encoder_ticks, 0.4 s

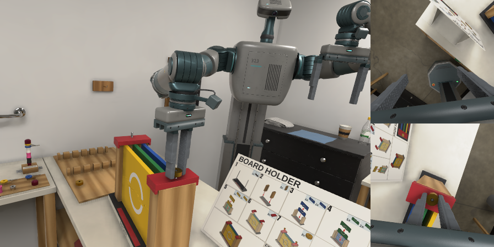R joints 69 30 -51 60 60 -104 -29, 762 -350 289, 0 0 -100, 75 -66 0, 29. L joints 104 35 -83 116 -73 98 -97, 504 135 495, 0 0 -100, 0 -100 0, 128. Torso joints 888. Base. Camera 1304 -318 551, -97 -4 -24, -6 99 10
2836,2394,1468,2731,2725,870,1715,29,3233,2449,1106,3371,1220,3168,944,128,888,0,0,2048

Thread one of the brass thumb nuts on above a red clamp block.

2805,2368,1558,2733,2651,829,2371,0,3233,2450,1106,3371,1220,3168,944,128,888,0,0,2048
